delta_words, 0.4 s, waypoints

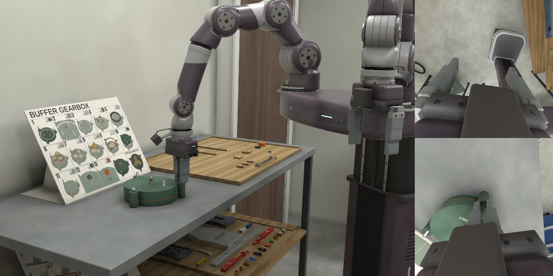R -73 422 1434, 0 100 0, 72 0 -69, 12. L 343 209 984, 0 100 0, -42 0 91, 94. Base. Camera 483, 0 20 98, 100 -1 0

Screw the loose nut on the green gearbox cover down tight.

R left 2 near 2 cw 9 open 15 L near 1 tipaway 0 B500500500
